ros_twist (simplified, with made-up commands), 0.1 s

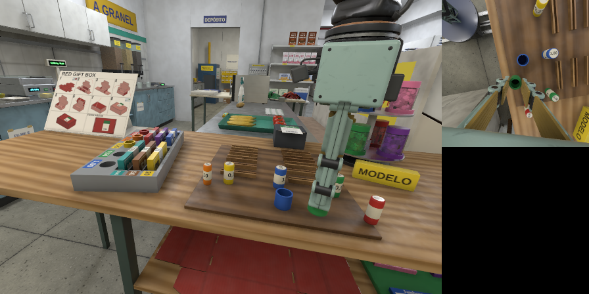R 539 -608 80, 0 0 -100, 95 -32 0, 34. Camera 189 -479 275, 92 17 -34, 20 -98 4

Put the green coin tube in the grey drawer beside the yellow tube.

twist: {linear: {x: 0.042, y: 0.151, z: 0.170}, angular: {x: 0.00, y: 0.00, z: 0.00}}
gripper: {position: 0.000}
